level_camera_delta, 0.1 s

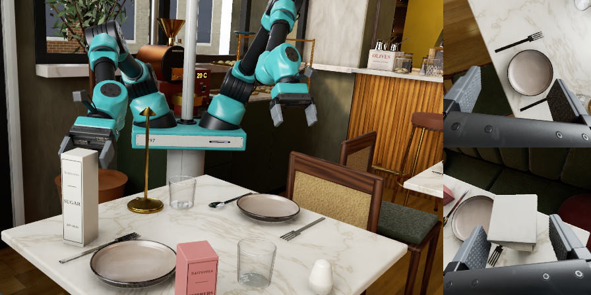R -287 290 953, -11 56 -82, -99 0 13, 83. L 219 221 1210, 19 81 -55, -95 0 -31, 94. Camera 482, 2 25 97, 100 -7 0

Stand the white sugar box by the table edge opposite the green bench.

R498509485499501501500 L500500500
